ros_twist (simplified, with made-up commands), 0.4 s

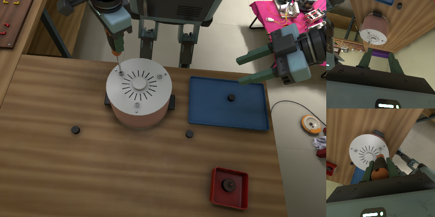R 346 -151 282, 1 0 -100, -77 -63 0, 33. L 425 166 324, 1 -71 -71, 100 1 1, 46. Base. Camera 718 -32 730, -40 4 -92, -7 100 7

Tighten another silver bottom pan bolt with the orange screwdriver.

right_twist: {linear: {x: -0.001, y: 0.002, z: 0.022}, angular: {x: -0.01, y: 0.00, z: 0.05}}
right_gripper: {position: 0.000}
left_twist: {linear: {x: 0.000, y: 0.000, z: 0.000}, angular: {x: 0.00, y: 0.00, z: 0.00}}
left_gripper: {position: 0.046}
cmd_vel: {linear: {x: 0.000, y: 0.000}, angular: {z: 0.000}}
